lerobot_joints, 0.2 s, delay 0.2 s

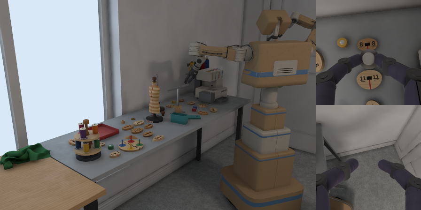R joints 149 54 -110 105 -71 12 -139, 489 -323 481, 68 18 -71, 26 -97 0, 28, tips 0 -23 146, 0 22 147. L joints 104 65 -110 111 -70 -28 -110, 456 465 177, 47 25 -85, 46 -89 0, 14, tips 0 16 145, 0 -15 147. Torso joints 484. Base. Camera -1737 1421 721, 91 -29 -30, -30 -95 0
{"right_j1.pos": 148.7, "right_j2.pos": 54.0, "right_j3.pos": -110.1, "right_j4.pos": 105.5, "right_j5.pos": -70.7, "right_j6.pos": 11.7, "right_j7.pos": -138.7, "right_grip.pos": 22, "right_thumb_x.pos": 0.0, "right_thumb_y.pos": -22.7, "right_thumb_z.pos": 146.0, "right_index_x.pos": 0.0, "right_index_y.pos": 22.2, "right_index_z.pos": 146.9, "left_j1.pos": 104.2, "left_j2.pos": 64.6, "left_j3.pos": -110.2, "left_j4.pos": 110.5, "left_j5.pos": -69.6, "left_j6.pos": -28.5, "left_j7.pos": -109.7, "left_grip.pos": 11, "left_thumb_x.pos": 0.0, "left_thumb_y.pos": 15.6, "left_thumb_z.pos": 145.2, "left_index_x.pos": 0.0, "left_index_y.pos": -15.3, "left_index_z.pos": 147.2, "t1.pos": 484.0, "forward.pos": 0.0, "left.pos": 0.0, "turn_left.pos": 0.0}

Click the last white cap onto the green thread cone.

{"right_j1.pos": 148.7, "right_j2.pos": 54.1, "right_j3.pos": -110.1, "right_j4.pos": 105.6, "right_j5.pos": -70.7, "right_j6.pos": 11.6, "right_j7.pos": -138.7, "right_grip.pos": 23, "right_thumb_x.pos": 0.0, "right_thumb_y.pos": -22.9, "right_thumb_z.pos": 146.5, "right_index_x.pos": 0.0, "right_index_y.pos": 22.1, "right_index_z.pos": 147.0, "left_j1.pos": 118.3, "left_j2.pos": 57.8, "left_j3.pos": -110.8, "left_j4.pos": 110.4, "left_j5.pos": -74.0, "left_j6.pos": -15.2, "left_j7.pos": -115.5, "left_grip.pos": 0, "left_thumb_x.pos": 0.0, "left_thumb_y.pos": 1.5, "left_thumb_z.pos": 138.9, "left_index_x.pos": 0.0, "left_index_y.pos": 7.8, "left_index_z.pos": 135.5, "t1.pos": 484.8, "forward.pos": 0.0, "left.pos": 0.0, "turn_left.pos": 0.0}
